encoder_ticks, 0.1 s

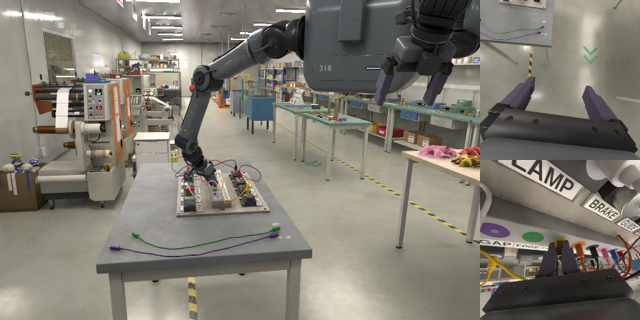R joints -15 72 -71 55 -42 15 -99, -162 -676 890, -60 8 -79, -15 -99 1, 13. L joints 129 52 -116 127 -69 50 -156, 307 182 1352, -41 -29 -87, -57 82 0, 94. Torso joints 658. Base. Camera 1130 310 1408, -81 -53 -24, -55 84 1
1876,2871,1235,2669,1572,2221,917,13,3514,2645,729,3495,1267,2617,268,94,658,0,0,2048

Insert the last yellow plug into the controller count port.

1882,2871,1233,2663,1563,2227,909,24,3513,2644,729,3494,1268,2616,268,94,659,0,0,2048
